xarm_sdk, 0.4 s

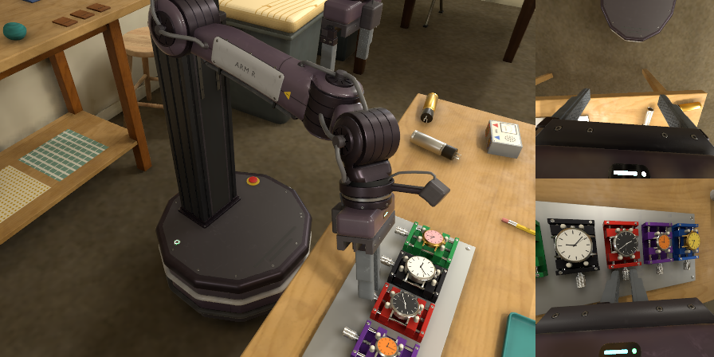R 602 -346 830, 35 -30 -89, 12 -93 36, 17. L 371 -62 975, 0 0 -100, 0 100 0, 110. Camera 715 -710 1344, -47 58 -67, 78 63 0
right.set_servo_cartesian([601.9, -346.5, 829.7, 158.0, -16.6, 14.2])
right.set_gripper_position(128)
left.set_servo_cartesian([370.5, -62.1, 974.9, 179.9, -0.1, 180.0])
left.set_gripper_position(850)

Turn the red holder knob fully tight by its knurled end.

right.set_servo_cartesian([602.8, -347.4, 830.1, 160.1, -17.1, 13.5])
right.set_gripper_position(0)
left.set_servo_cartesian([370.5, -62.2, 974.8, 179.9, -0.1, 180.0])
